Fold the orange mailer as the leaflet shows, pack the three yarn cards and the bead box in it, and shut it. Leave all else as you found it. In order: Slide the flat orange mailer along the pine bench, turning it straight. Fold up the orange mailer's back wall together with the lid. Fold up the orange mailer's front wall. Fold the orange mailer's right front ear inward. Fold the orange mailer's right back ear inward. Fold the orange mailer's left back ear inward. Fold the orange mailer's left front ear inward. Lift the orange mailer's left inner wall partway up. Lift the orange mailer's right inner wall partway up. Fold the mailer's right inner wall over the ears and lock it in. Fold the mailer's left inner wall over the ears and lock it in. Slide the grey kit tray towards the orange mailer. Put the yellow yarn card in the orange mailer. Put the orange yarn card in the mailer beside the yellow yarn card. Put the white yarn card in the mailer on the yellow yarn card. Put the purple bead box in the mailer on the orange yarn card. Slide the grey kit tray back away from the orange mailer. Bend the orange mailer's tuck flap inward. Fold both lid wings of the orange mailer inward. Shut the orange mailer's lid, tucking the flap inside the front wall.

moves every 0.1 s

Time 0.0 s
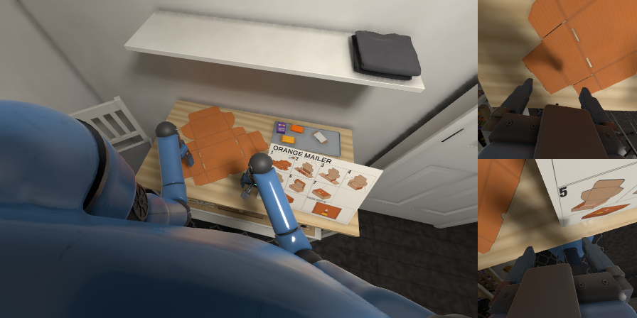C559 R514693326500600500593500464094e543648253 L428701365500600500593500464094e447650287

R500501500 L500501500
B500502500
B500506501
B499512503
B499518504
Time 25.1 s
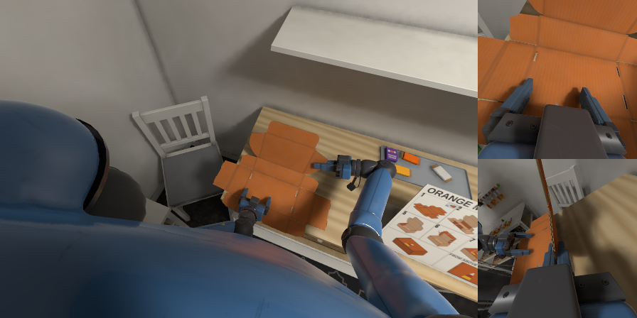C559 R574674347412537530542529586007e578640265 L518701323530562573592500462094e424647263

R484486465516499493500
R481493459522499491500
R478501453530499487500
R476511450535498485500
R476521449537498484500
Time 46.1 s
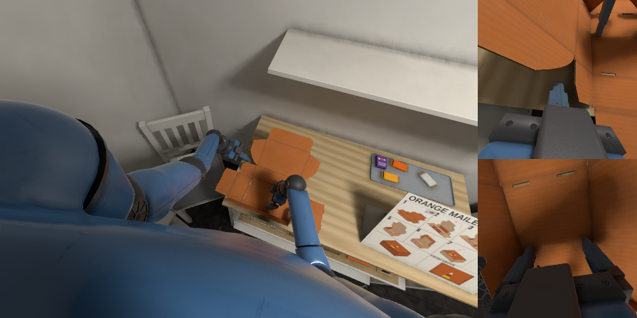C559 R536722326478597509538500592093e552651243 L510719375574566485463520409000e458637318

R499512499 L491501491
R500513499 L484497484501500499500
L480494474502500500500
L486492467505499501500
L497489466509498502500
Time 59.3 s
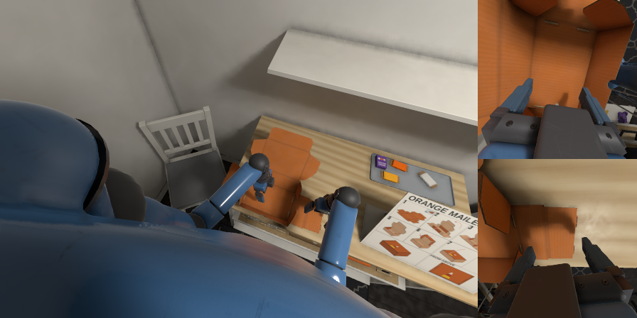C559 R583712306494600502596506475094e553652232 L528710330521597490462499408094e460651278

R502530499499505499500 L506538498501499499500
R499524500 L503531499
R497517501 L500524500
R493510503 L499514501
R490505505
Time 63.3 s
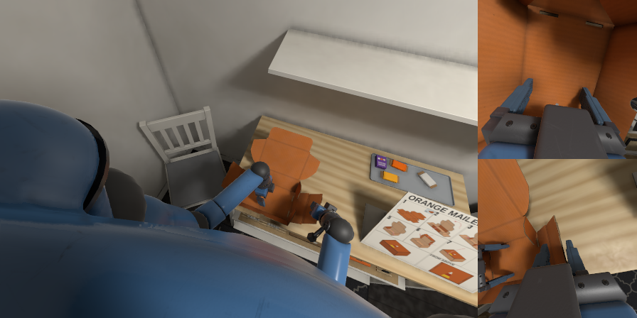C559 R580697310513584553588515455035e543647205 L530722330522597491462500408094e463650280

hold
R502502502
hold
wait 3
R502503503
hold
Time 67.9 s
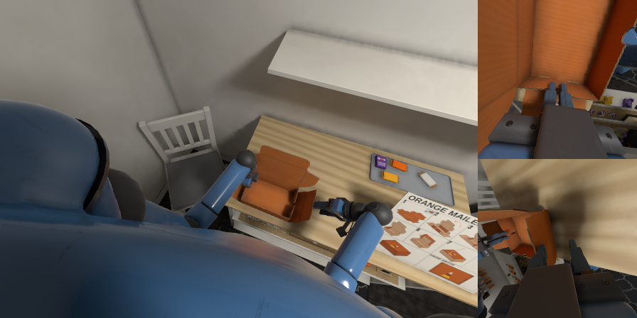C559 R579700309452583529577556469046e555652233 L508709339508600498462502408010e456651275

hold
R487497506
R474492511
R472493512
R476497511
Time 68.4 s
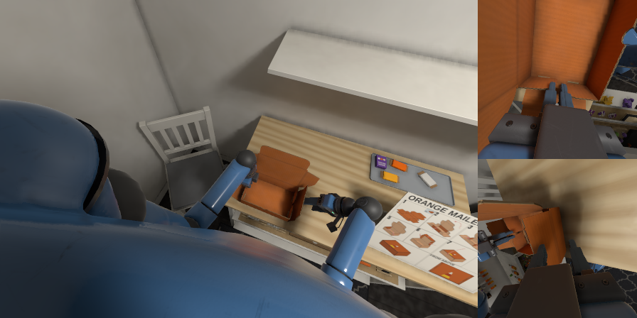C559 R569697313452583529577556469046e553652231 L508709339509600498462502408010e456651275

R475506512499500499500
R473513513499500497500
R475517512498500495500
R480519509497500493500
R487519506497500492500
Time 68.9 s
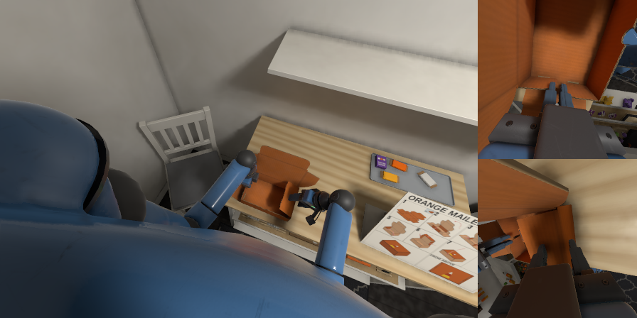C559 R557704318460588526582547467045e552652229 L508709339508600499462502408010e456651275

R493519505497500490495
R498518507501503482500
R502517511506506475493
R506519514513507470500
R509522517519506468500
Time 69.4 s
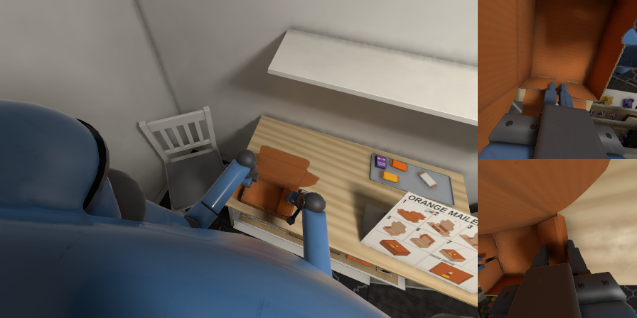C559 R558713323502592539591514462039e552651223 L509709339509600499462502408010e457651276

R509520516521503473500
R508516514519501480485
R506511508511500487500
R504509503503500493490
R507508500499501497490
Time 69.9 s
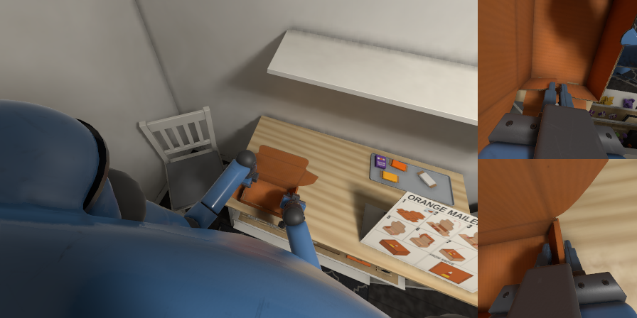C559 R560716328524578558593499464029e554651218 L508709340509600499462502408011e456651276

R509506499499502498490
R510505499499502498490
R509503499499502498490
R508501499499502499490
R507501500499502499490
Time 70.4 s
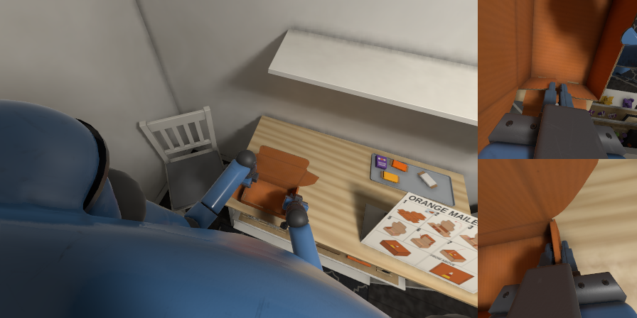C559 R561716326522577560593502463017e554650215 L508709339509600498462502408010e456651275

R506501501498502499491
R505501501498501498492
R504502500499501498492
R504502500
hold
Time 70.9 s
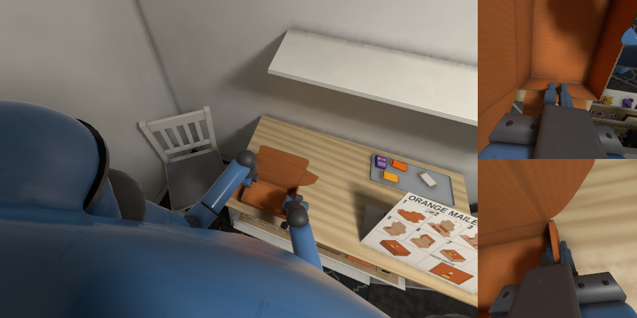C559 R562716326522577559593502463014e554650215 L508709339509600498462502408010e457651275

hold
hold
R501510501
R499517502
R499521501
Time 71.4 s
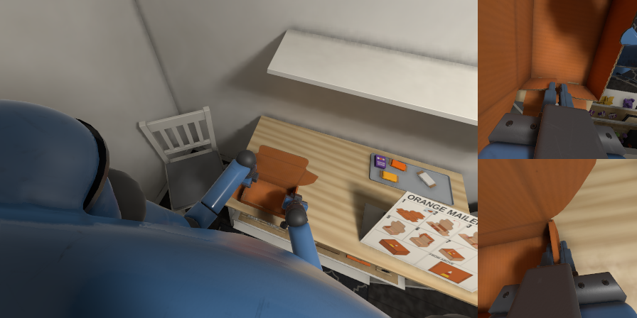C559 R562716327523577560593501463014e554650217 L508709340509600499462502408011e456651276

R500524501
R501523500
R501522501
hold
R501520501498502500510
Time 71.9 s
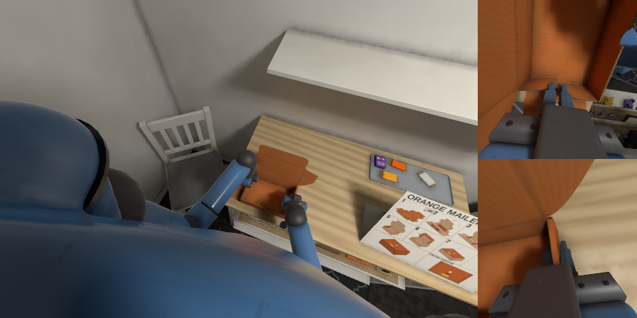C559 R561718328522577559593501464014e554651218 L509709340509600499462503408011e456651277

R501520501499502499505
hold
hold
hold
hold
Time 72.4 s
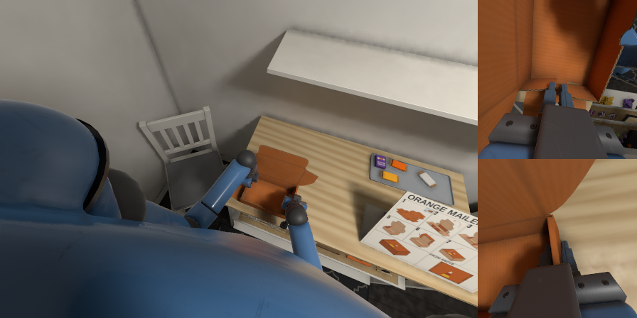C559 R560719327520579557594502465019e553651218 L508709340509600499462502408011e456651277

R502516502
R502518502
R503520502
R503519502
R503517502502504495511
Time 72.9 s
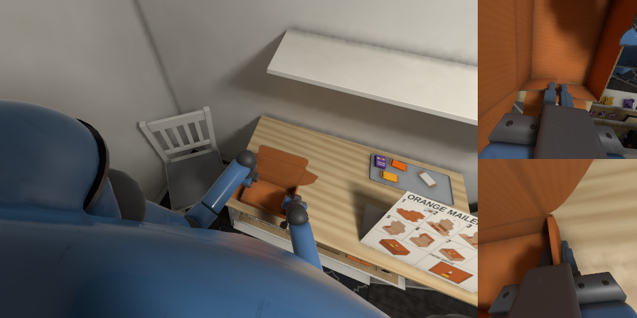C559 R560720327519580557593504465019e553651219 L508709340509600499462502408011e456651277

R503510502
R503502503
R504496503
R503493503
R502495502
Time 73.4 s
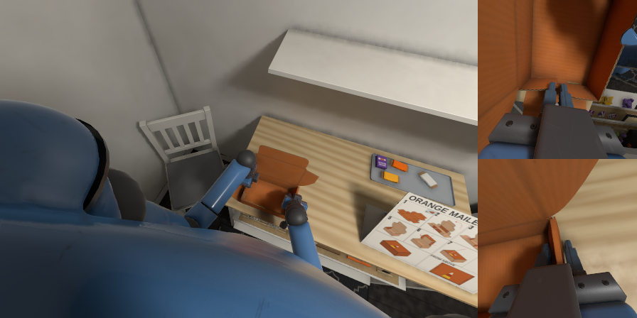C559 R561717326522579557593501463031e554650216 L509709339509600498462502408011e456651275

hold
hold
hold
hold
hold
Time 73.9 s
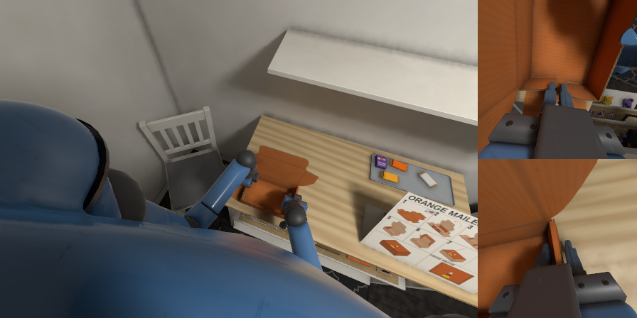C559 R561716326524578558592500462031e554650216 L508709339509600498462502408011e456651275

hold
R498506505500498500504
R496509508500497499494
R498507507499498498500
R501504502498499497476
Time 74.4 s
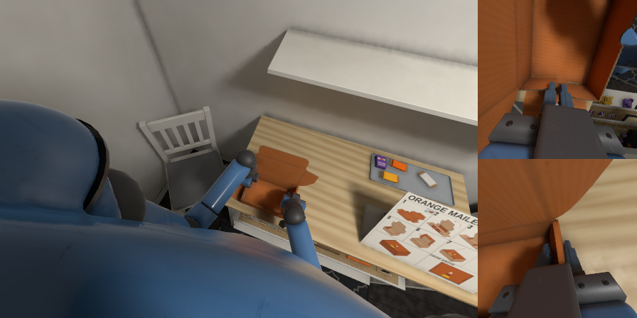C559 R561718328524578558594498465025e554651218 L508709339509600498462502408011e456651276

R504502501
R506501500
R505499500
R503498500500500499500
R503498501501500500500
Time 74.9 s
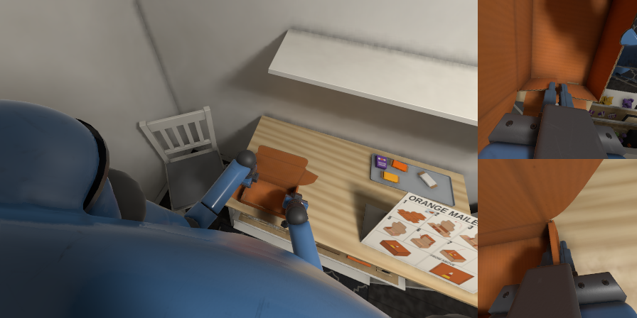C559 R562717328523578558594498465013e554651217 L509709339509600498462502408011e457651275

R503498500501500501500
R503498500
hold
hold
R501508501
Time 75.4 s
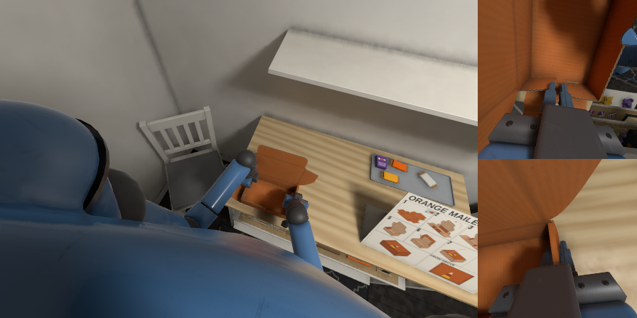C559 R562716328523578558594498465013e554651217 L509709338509600498462502408011e457651275

R500515502
R500516502
R500517501
R500519501
R501520501
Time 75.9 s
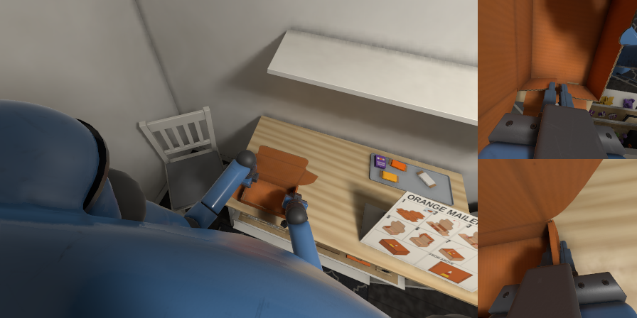C559 R562719329522578559594500465014e554651219 L509709340509600499462502408011e457651277

hold
R500519501500500500510
R500519501500500500506
hold
hold
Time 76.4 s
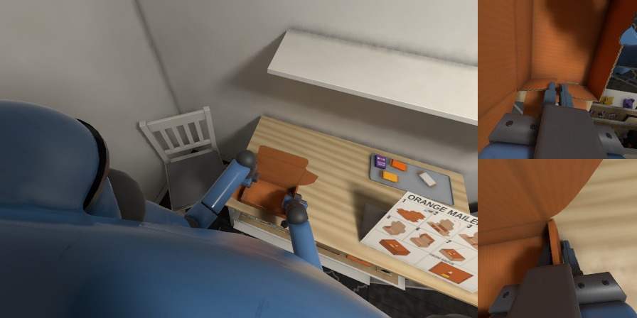C559 R562719329521579558594500466019e553651219 L508709339509600499462502408011e456651276

hold
R502518502
R502519502
hold
R503517502503503497511
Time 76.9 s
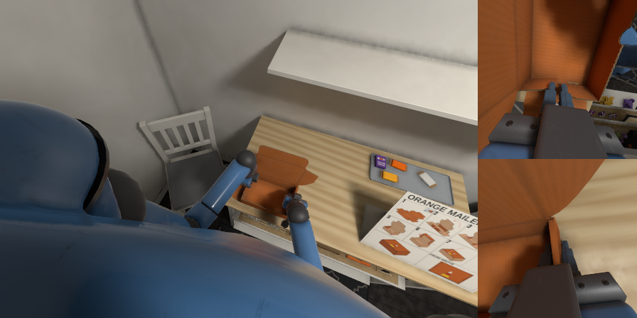C559 R561720329519580557594501467020e553651220 L509709340509600499462502408011e456651277

R503509502
R503501502
R503495503
R502492503
R500494502
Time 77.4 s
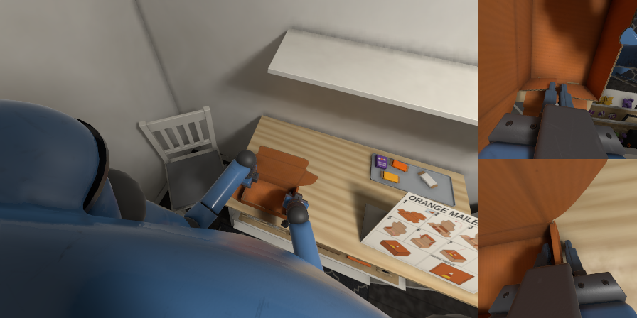C559 R562717328522579558594500465031e553651217 L508709338509600498462502408010e456651275

R500498501
hold
hold
hold
hold
hold
hold
hold
hold
hold
hold
hold
hold
hold
hold
hold
hold
hold
hold
hold
hold
hold
hold
hold
hold
hold
R500502501
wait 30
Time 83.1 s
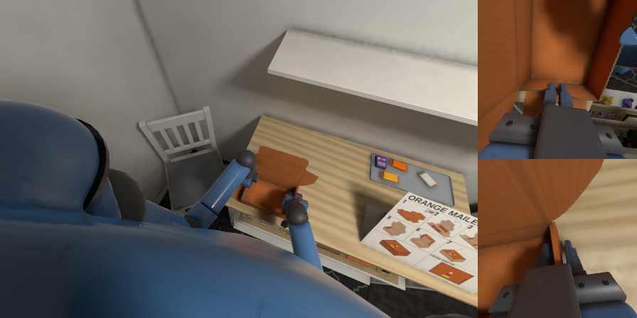C559 R562716328522578559594500465031e553651217 L508709339509600498462502408010e456651275

R501504501500499500478 L492495500498499501536
R501506502 L485478503
R501506501 L476468509497493499500
R500505500 L468467511494486498500
R500504499 L469478511491477496500
